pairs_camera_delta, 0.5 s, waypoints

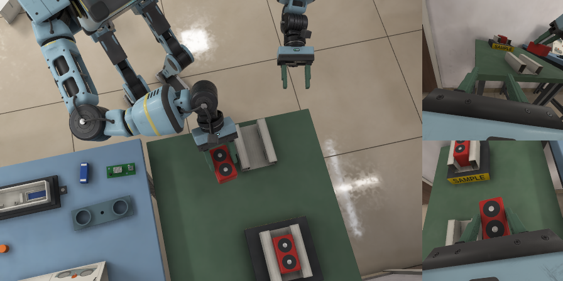R 33 60 1142, 24 81 53, -93 34 -10, 55. L 269 -177 1293, -1 98 -21, -100 0 2, 60. Camera 1227, 0 -30 -95

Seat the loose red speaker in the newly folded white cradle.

R: position x=+84 y=-62 z=+29 rotation rx=+0.2 ry=+1.6 rz=+5.9 grip=-10 | L: position x=+0 y=+0 z=+0
